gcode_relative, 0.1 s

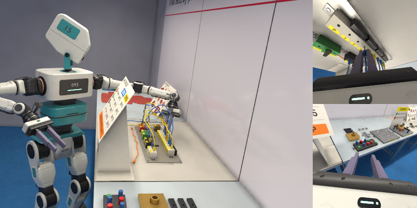R 576 -358 206, 85 23 -47, 26 -96 0, 44. L 534 482 91, 20 -49 -85, 92 38 0, 13. Base. Camera 1612 -978 752, -61 75 -25, 75 65 11

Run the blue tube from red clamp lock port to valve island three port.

T2 G91 G1 X0.9 Y-0.7 Z-3.2 A0.0 B0.0 C0.0 S0.4
